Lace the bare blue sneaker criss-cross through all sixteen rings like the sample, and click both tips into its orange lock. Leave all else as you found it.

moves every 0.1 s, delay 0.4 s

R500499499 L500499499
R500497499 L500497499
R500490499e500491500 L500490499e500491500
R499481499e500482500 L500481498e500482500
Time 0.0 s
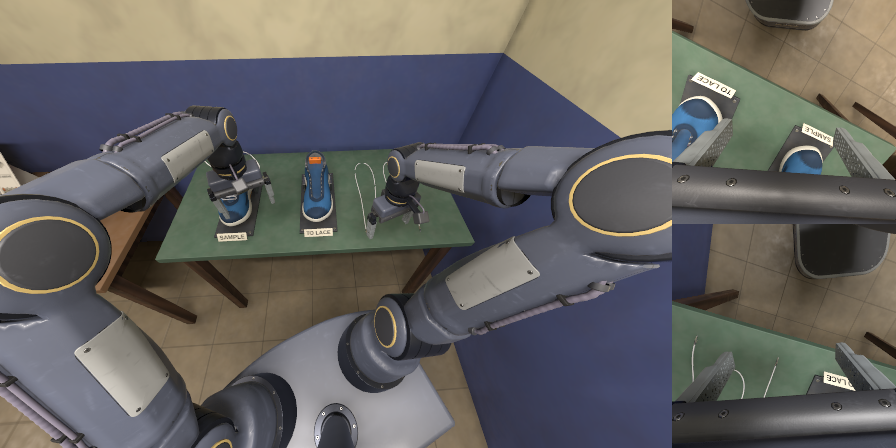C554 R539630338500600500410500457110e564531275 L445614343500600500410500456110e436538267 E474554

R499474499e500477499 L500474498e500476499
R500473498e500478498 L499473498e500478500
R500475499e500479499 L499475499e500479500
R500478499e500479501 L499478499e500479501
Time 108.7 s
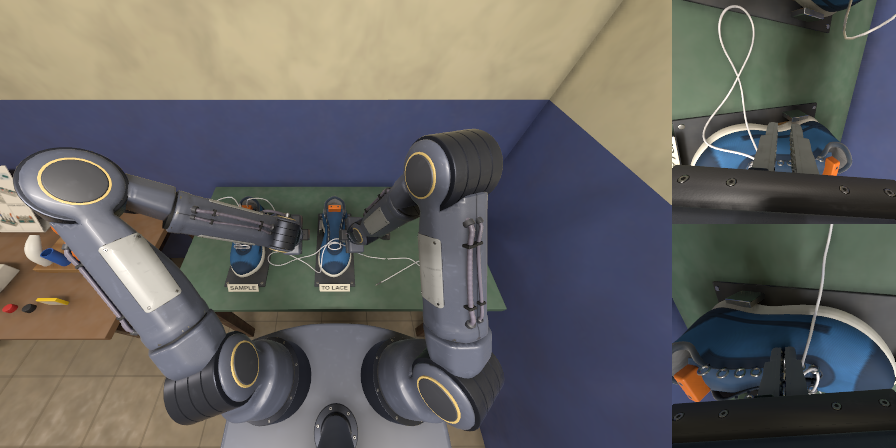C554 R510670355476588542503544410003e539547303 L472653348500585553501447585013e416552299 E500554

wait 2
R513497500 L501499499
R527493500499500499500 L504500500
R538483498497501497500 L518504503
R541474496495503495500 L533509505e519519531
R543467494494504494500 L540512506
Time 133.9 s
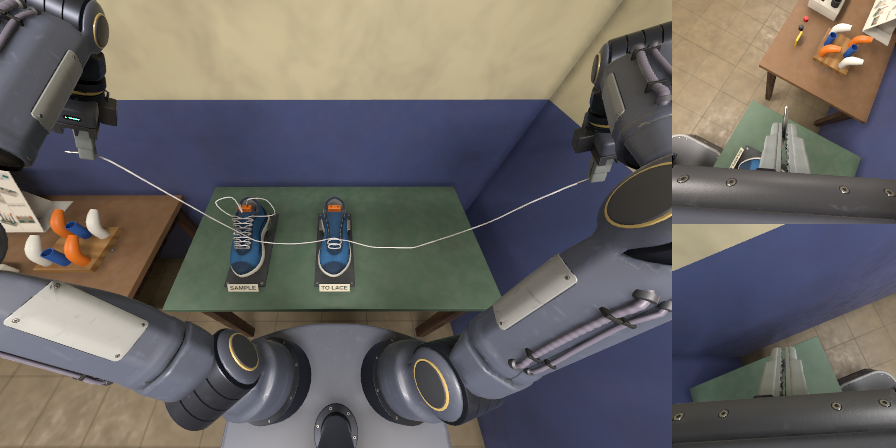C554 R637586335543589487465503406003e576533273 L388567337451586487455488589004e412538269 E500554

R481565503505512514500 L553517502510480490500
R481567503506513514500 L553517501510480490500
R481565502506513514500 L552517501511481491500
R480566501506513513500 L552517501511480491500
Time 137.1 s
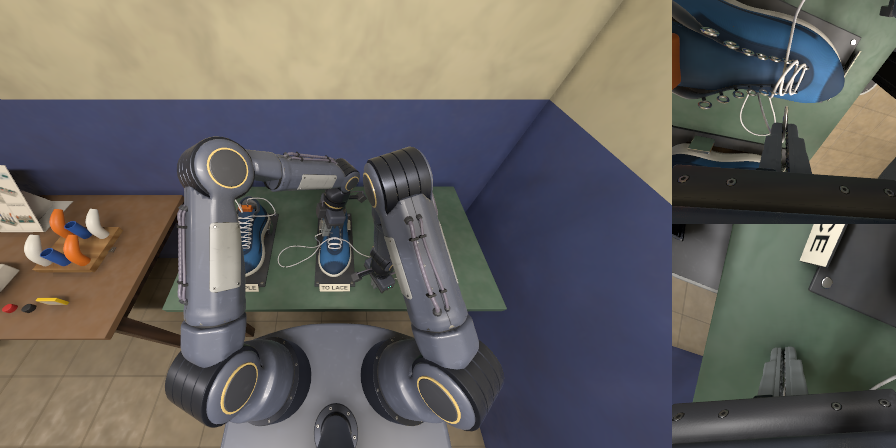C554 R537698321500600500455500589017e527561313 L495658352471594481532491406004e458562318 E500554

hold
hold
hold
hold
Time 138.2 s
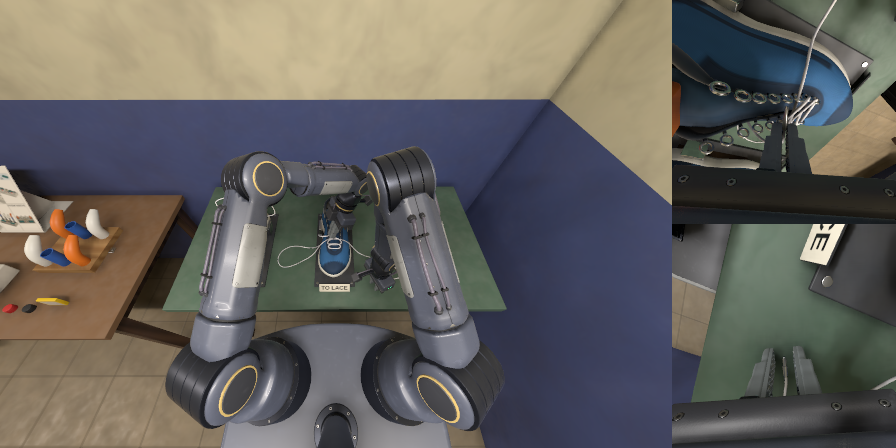C554 R538698321500600500455500589020e528562314 L498663354469593480535492407004e465569322 E500554

R508480500500488500500e495485486 L505502501
R516482500500478500500e510486492 L505502501
R521484500500472500500e518487494 L506503502501501497500
R521484500500471500500e519487494 L506503502502503494500
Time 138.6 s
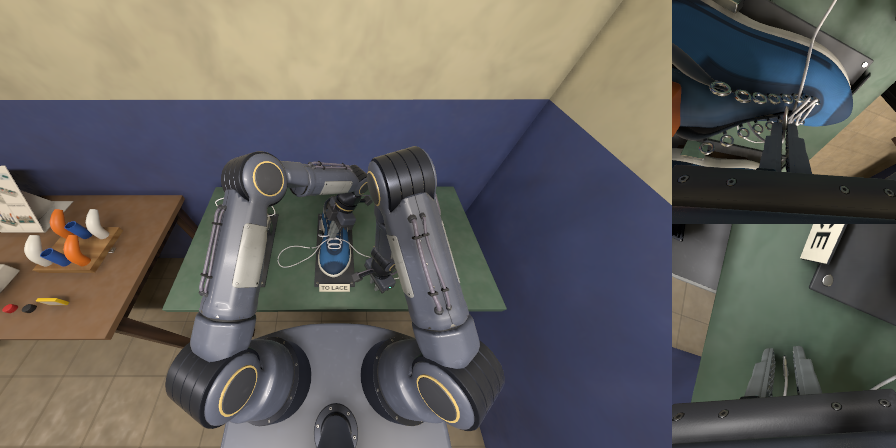C554 R538696321500600500455500589020e525559311 L498664354469593480536492407004e466569322 E500554

R521484500500470499500e519487493 L505503501503504492500
R521483500500470499500e518487493 L505503502503503492500
R521484500500471499500e518488492 L503502501502502495500
R519485501500473500500e517489492
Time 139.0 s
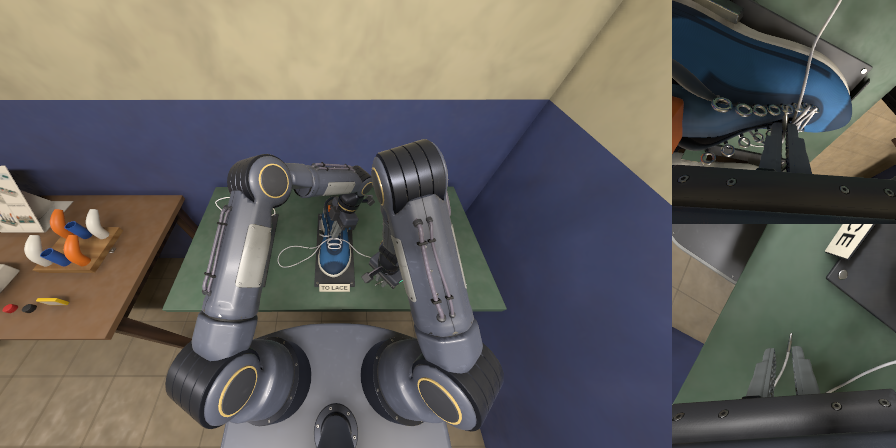C554 R544688322499600500429499571014e532553307 L501665355471594481534492406004e466570322 E500554

R513490500500483500500e510494495
Re503498498
hold
R499500499500500500500
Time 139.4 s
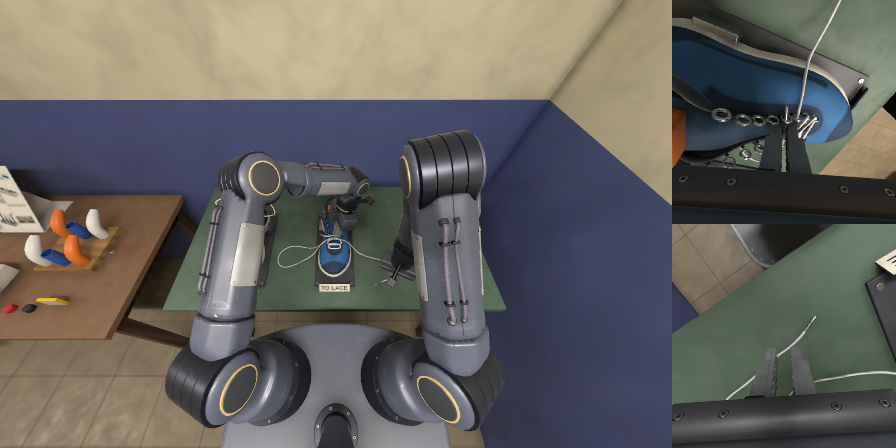C554 R554681322500600500405500531014e540547304 L502666356478596485530492405004e463569322 E500554

L499499499500500500500
hold
hold
L500500499
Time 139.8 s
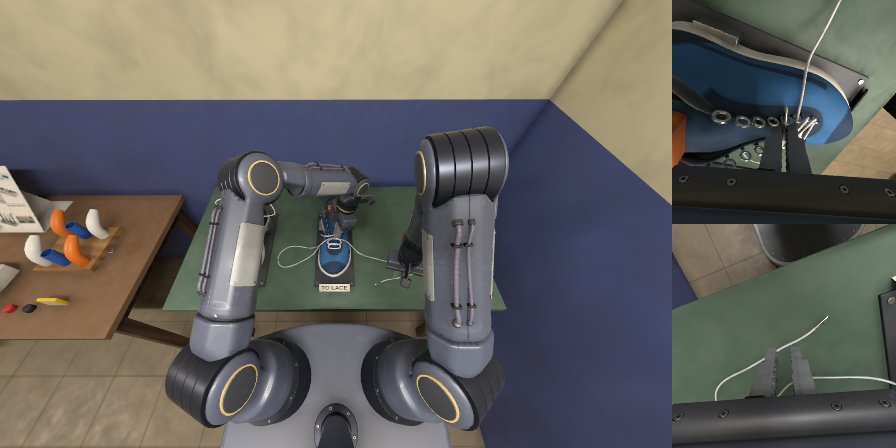C554 R555680322500600500403500525014e541546303 L503666356478596485530492405004e463569322 E500554

hold
R499499500
hold
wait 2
R500493503501489501500 L499499499500500500510
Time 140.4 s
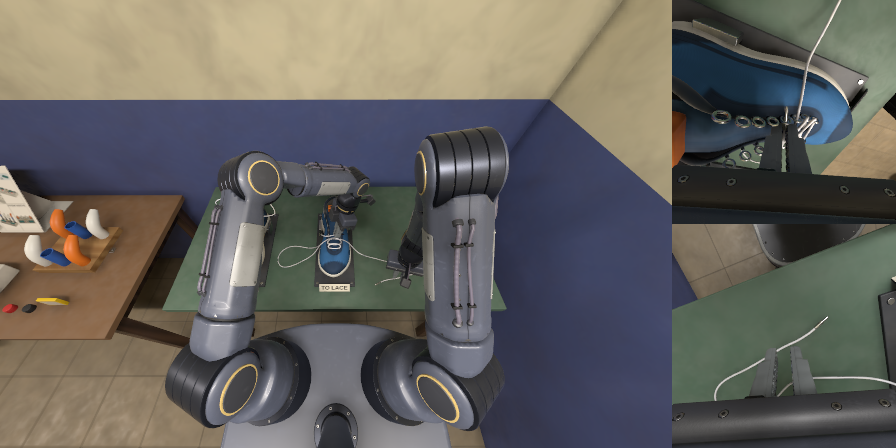C554 R555680322500600500403500525014e541546303 L503666356478596485530492405004e463569322 E500554

R500487508501477502500 L499499499500500500509
R500484510502472503500
R500484510502472503500 L500500499
R500484510502472504500
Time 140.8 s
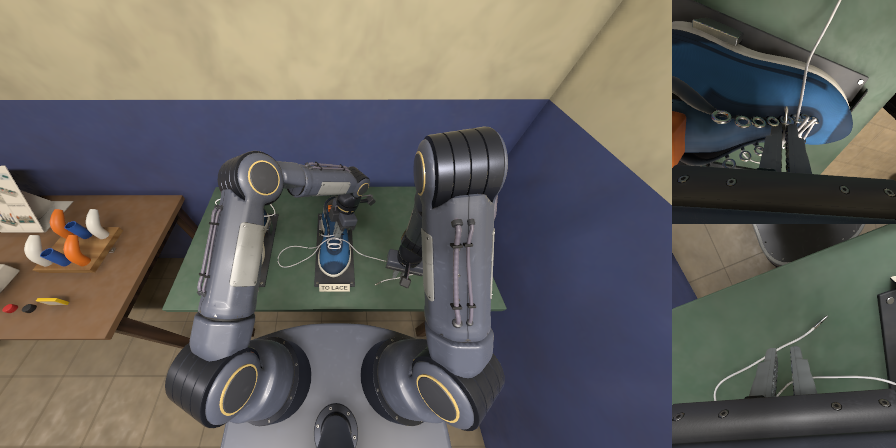C554 R555679323499600501402499520014e542546303 L503666356478596485530492405004e463569322 E500554

R500484511502471504500 L500499499
R500484511503471503500 L500495499
R498484512503471502500 L499491500
R496485513505471502500 L499487500
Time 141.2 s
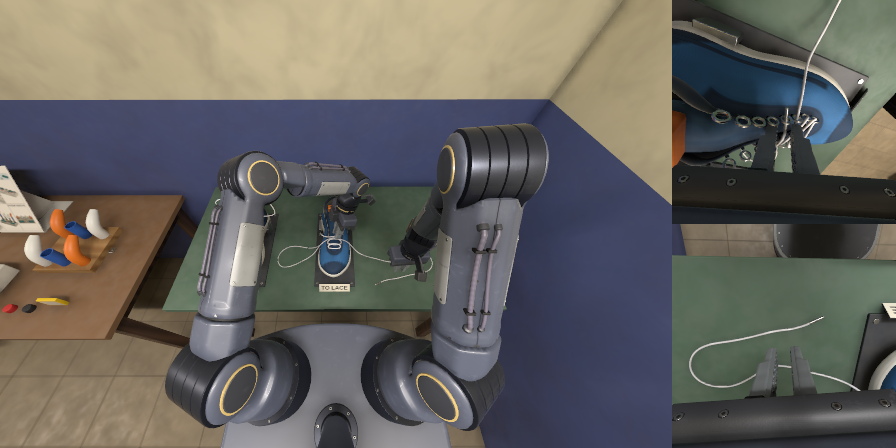C554 R555673328494600502402494479014e549541298 L503666356478596485530492405013e463569322 E500554

R494487515507472501500 L497486499500502499500
R491488517511472500500 L485484495501514495500e476486494
R487488519513472498500 L470483491501528492500
R483489521516472497500 L463481489502534490500
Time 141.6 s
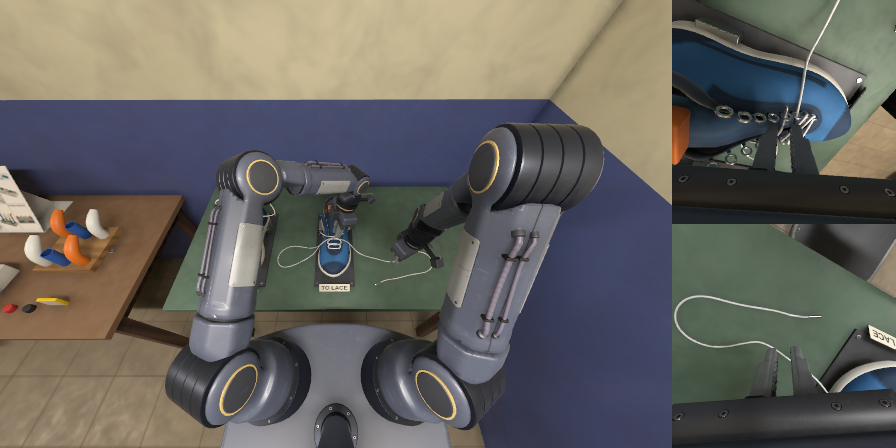C554 R554666334489599504423493437014e557539294 L502663356478597485529492405013e462568322 E500554

R481490524518472497500 L462481488502537489500
R480493523519474498500 L465484489501536490500
R477494523518475498500 L467486490500536492500e453490480
R472495520517478498500 L469487492500537493500
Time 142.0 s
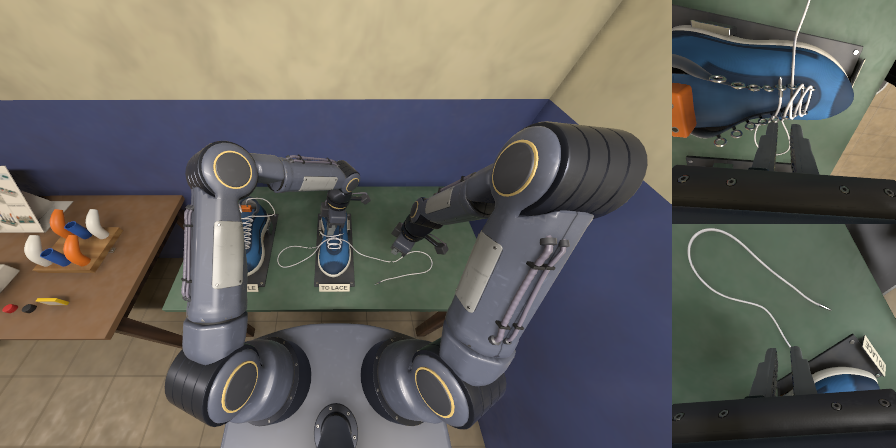C554 R550662341488598516450508414014e561537291 L493656354484598493496492400013e448559316 E500554

R468497516514482498500 L472490493500536494500
R465499511510486498500 L475493495500536496500
R461501509508490499500 L477495496499538497500
R459503505505495500500 L480497497499537499500e479506494
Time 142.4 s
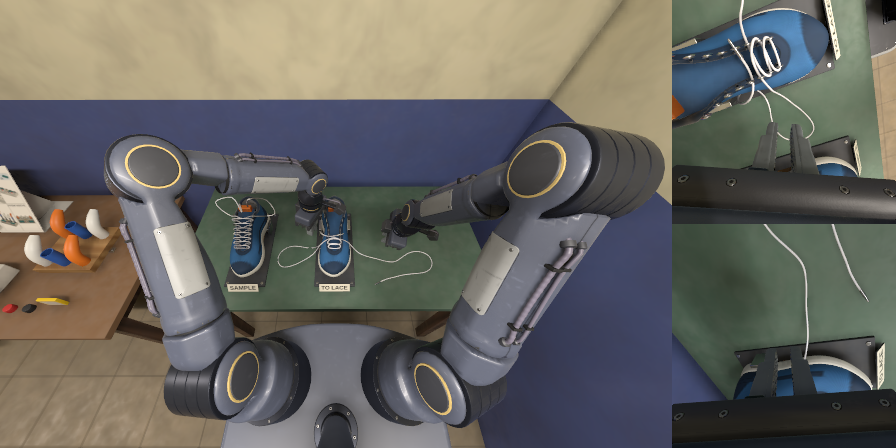C554 R540659351482592535484532407014e565538292 L479650350495600500446497416013e428553307 E500554

R457506502503497500500 L481498498500538500500e480507495
R460508500501499500500 L483499499500537500500
R466509499 L485499499500535500500
R479505499 L490500499500524500500
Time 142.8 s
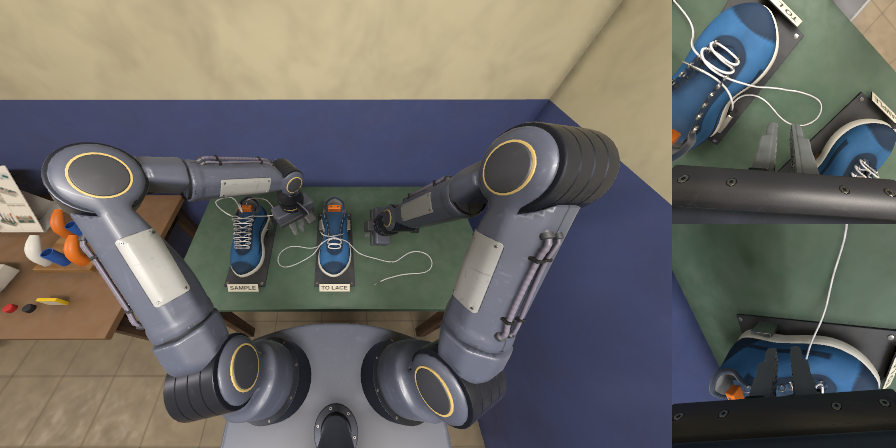C554 R525660355477588542499543410014e556540296 L469648348500600500411500455013e418553302 E500554

R493501499
hold
hold
hold
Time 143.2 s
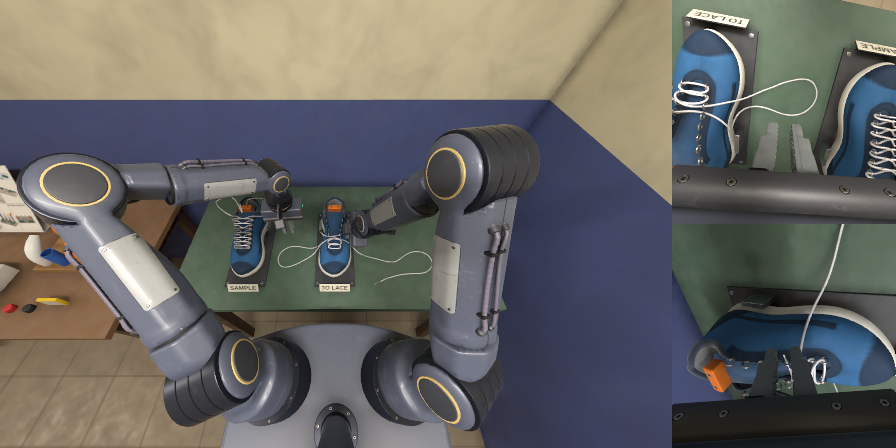C554 R511663356477587543500544410014e542542298 L463648348501600500400501500013e413555300 E500554

hold
L501499499
R502499498 L502499499
hold
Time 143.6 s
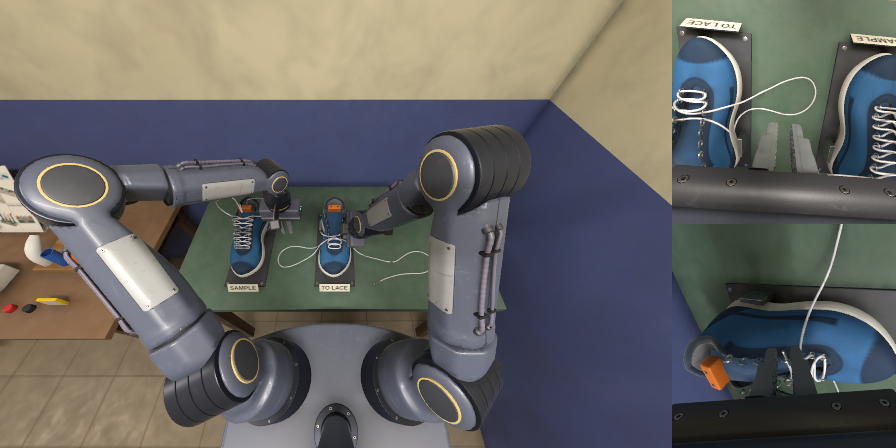C554 R511663356477587543500544410014e542542299 L463648348500600500400500500013e412555300 E500554

hold
hold
hold
hold
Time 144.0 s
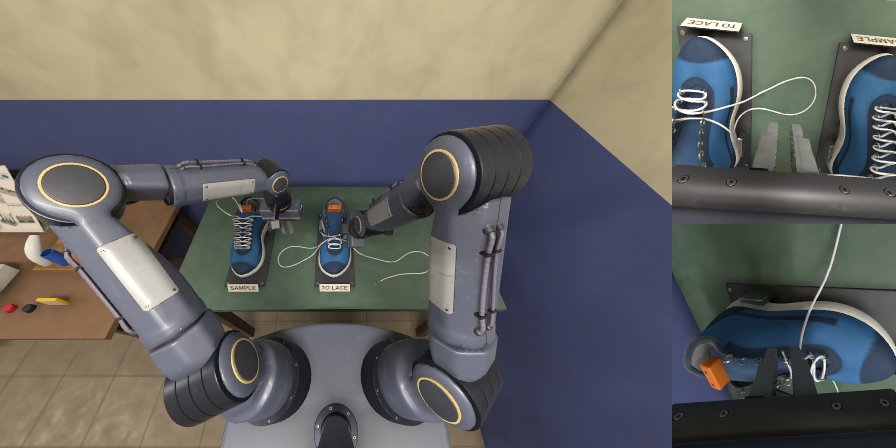C554 R511663355477587543500544410014e543542298 L464648348500600500400500500013e412555300 E500554

hold
R499504503500498500500 L503500500504514504500
R497508506500496500500 L506501501508528508500
R497509506 L508501502510535510500e507499504
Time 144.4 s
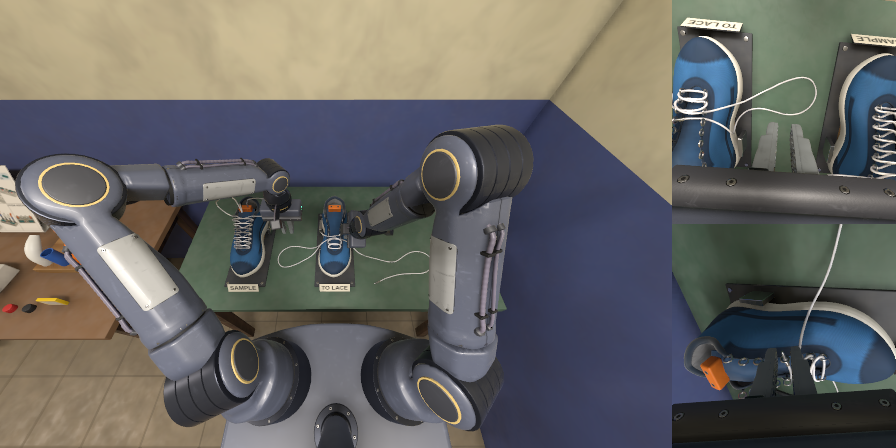C554 R511663355477587543500544410014e543542298 L464648348500600500400500500013e412555300 E500554

R498507504 L507501502510536511500e505500503
R499505501 L506501502510536510500
R500502500500500500486 L507501502510535510500
R500500500 L507501502510535510500
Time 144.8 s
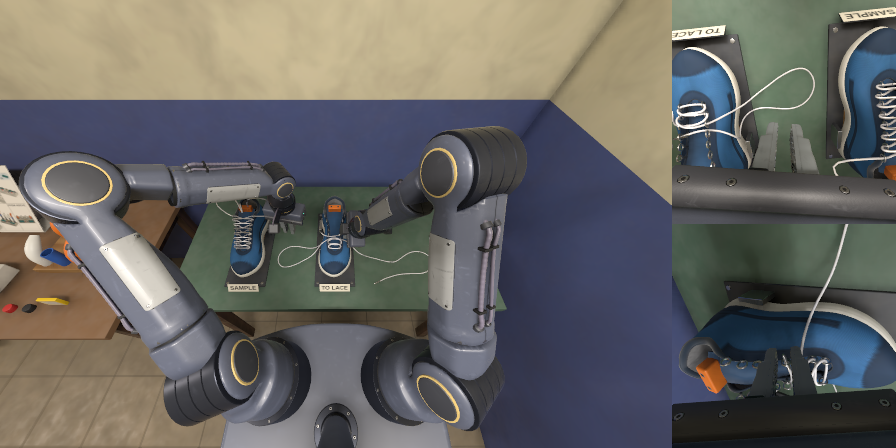C554 R510666357476588542503544410014e543545302 L465649349493599510405490531013e414554301 E500554

L507501502510535510500
L507501502510535510500e498499499
L507501502510535509500
L507502502509535509500
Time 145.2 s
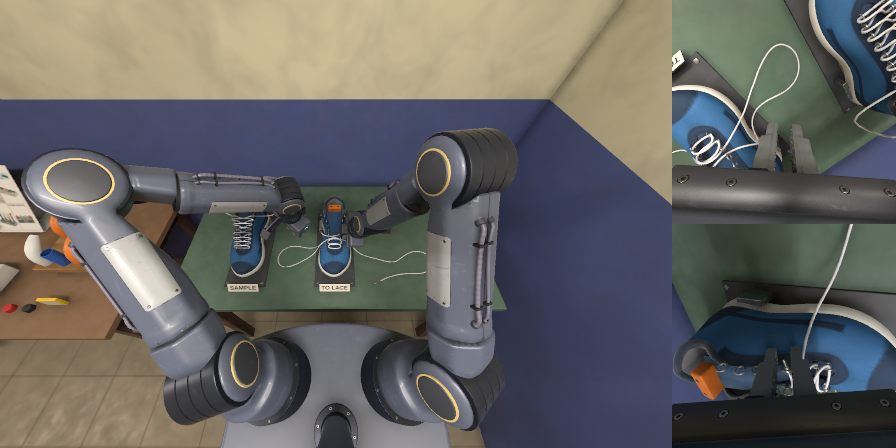C554 R510667358476588542503544410014e543546303 L468650350489595529435471570013e416553300 E500554

L506501502509532509500
L505500501506521506500
hold
hold
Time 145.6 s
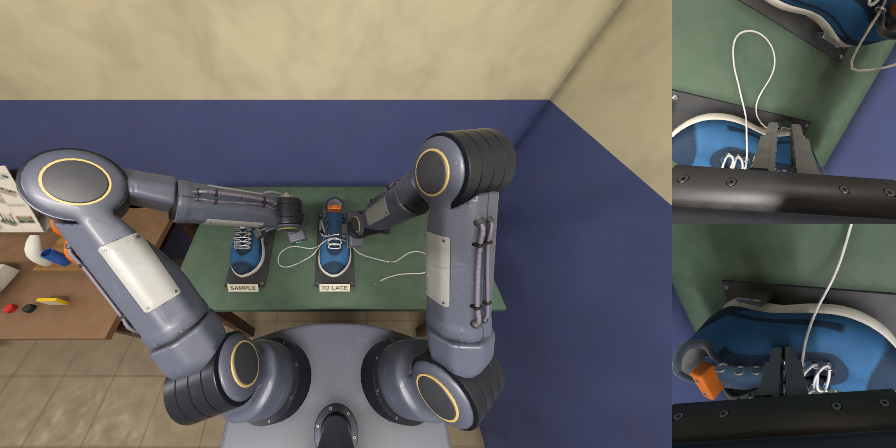C554 R510668358476588541503543410003e543546303 L471651352497588548488452587013e416552299 E500554

L500500499
R502499499 L500500499500500500500
R513497500
R526493501499501499500 L503500499
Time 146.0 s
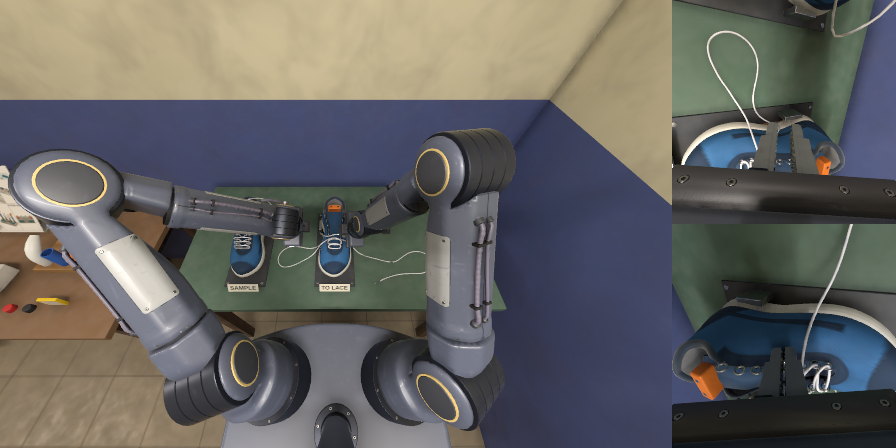C554 R510668358476588541503543410003e543546304 L472651352500586551500449586013e415552299 E500554

R536483499497502497500 L518504502
R540473496495503494500 L533509505
R542467493493503493500e508478468 L540513507e525522536
R543465492492504492500e505480467 L538513507e526522533
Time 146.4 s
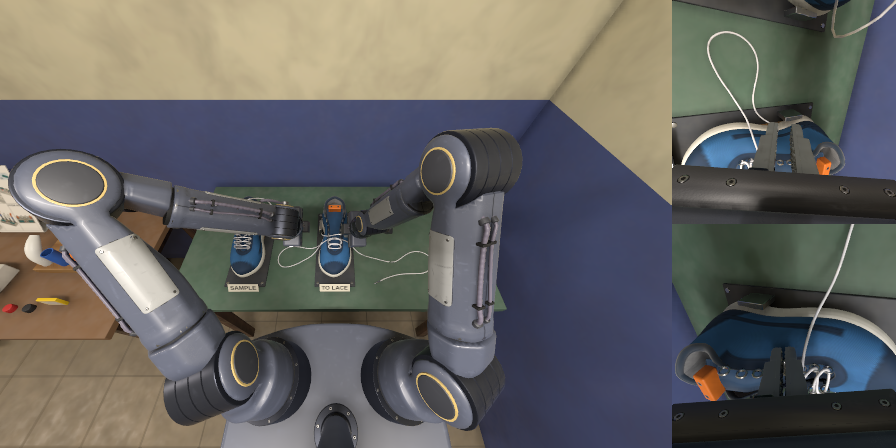C554 R515667358476588541503543410003e548545303 L472651352500586551501449586013e415552299 E500554

R543462491492504492500e505482467 L532513507e525520527
R545457490492504490500e506484467 L527513508
R546455490491505490500e508487469 L519514508
R546456490490505490500e509491474 L512513507
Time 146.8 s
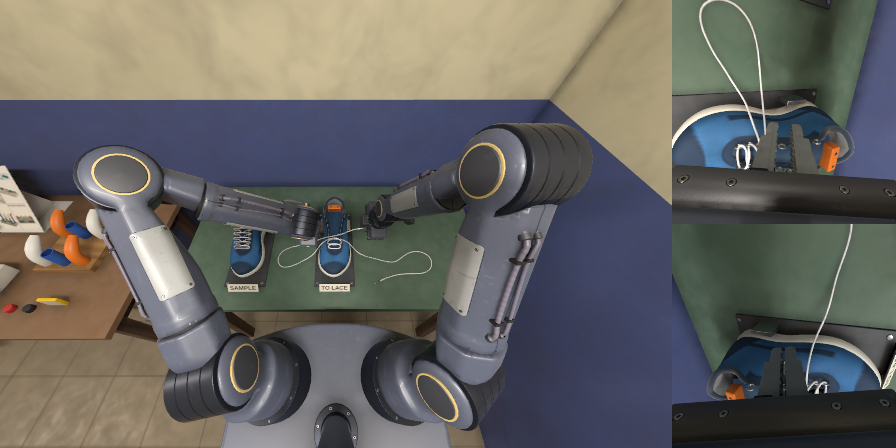C554 R532654356486593534502535406003e552537291 L486656355500586551500449586013e424560311 E500554

R546455490490505490500 L506509505
R546455490491505490500 L502503501
R546455490491505490500
R546456490491504490500
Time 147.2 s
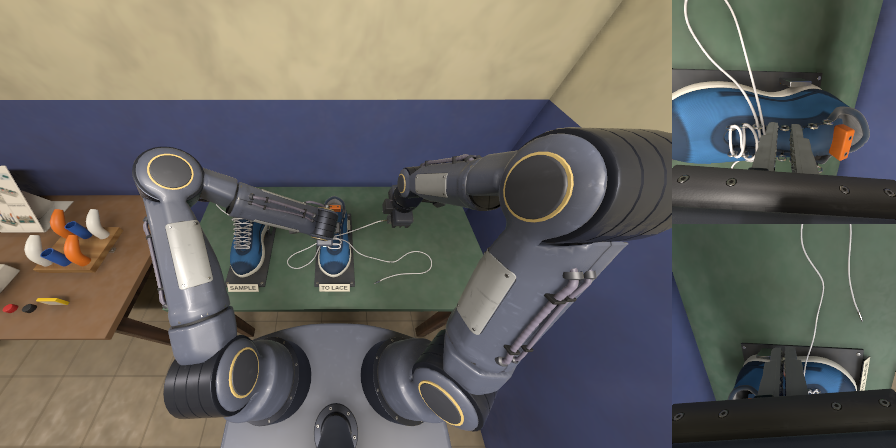C554 R550637353500597523500523403003e556531278 L495662359500586551500449586013e432566319 E500554

R546455491491504489500
R546456491492504489500
R546456491494504489500
R546456491495504488500e499499500
